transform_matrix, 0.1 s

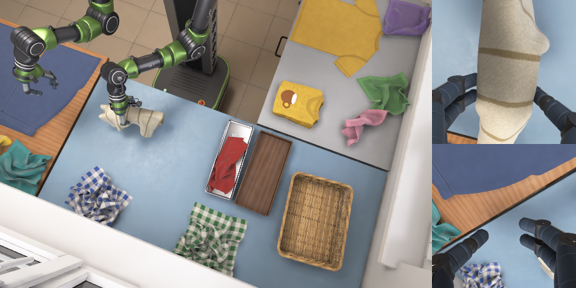R 580 -331 232, 9 0 -100, -88 47 -8, 39, tips 0 -29 146, 12 27 147, -12 27 147. L 534 -22 126, -1 0 -100, 97 26 -1, 61, tips 0 40 146, 12 -37 147, -12 -39 147. Base. Camera 786 463 1268, -22 -7 -97, -35 94 1
right matrix: -0.470 -0.878 0.092 0.580 -0.882 0.472 0.000 -0.331 -0.043 -0.081 -0.996 0.232; gripper: 0.039; thumb: 0.000 -0.029 0.146; index: 0.012 0.027 0.147; middle: -0.012 0.027 0.147
left matrix: -0.261 0.965 -0.006 0.534 0.965 0.261 0.000 -0.022 0.002 -0.006 -1.000 0.126; gripper: 0.061; thumb: 0.000 0.040 0.146; index: 0.012 -0.037 0.147; middle: -0.012 -0.039 0.147
base: 0.000 0.000 0.000

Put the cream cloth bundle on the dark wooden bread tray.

right matrix: -0.470 -0.878 0.092 0.580 -0.882 0.472 0.000 -0.332 -0.044 -0.081 -0.996 0.232
left matrix: -0.261 0.965 -0.007 0.534 0.965 0.261 0.002 -0.021 0.004 -0.006 -1.000 0.127; gripper: 0.047; thumb: 0.000 0.030 0.145; index: 0.012 -0.031 0.146; middle: -0.012 -0.031 0.146
